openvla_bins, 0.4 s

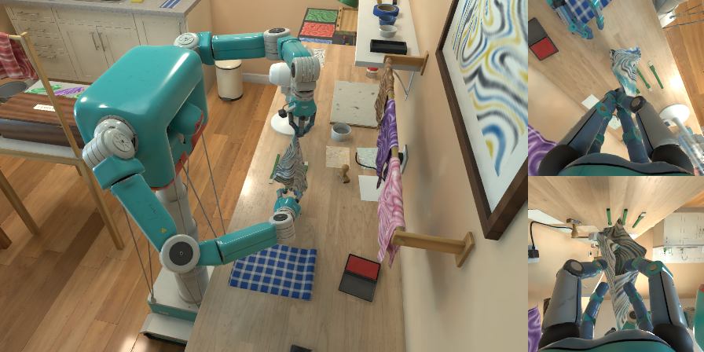R 86 74 1252, 17 -35 92, -64 -75 -16, 36, tips 0 -25 123, 24 0 123, 0 24 123, -24 0 123. L 117 -143 1199, 0 73 69, -100 -2 2, 0, tips 0 6 125, 6 0 128, 0 -7 124, -7 0 128. Base. Camera 2011, -1 -73 -69

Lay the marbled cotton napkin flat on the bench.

130 130 131 129 131 131 72 128 128 128 128 128 128 128 128 128 128 128 128 128 128 128 128 128 128 0 128 128 128 128 128 128 128 128 128 128 128 128 128 128 128
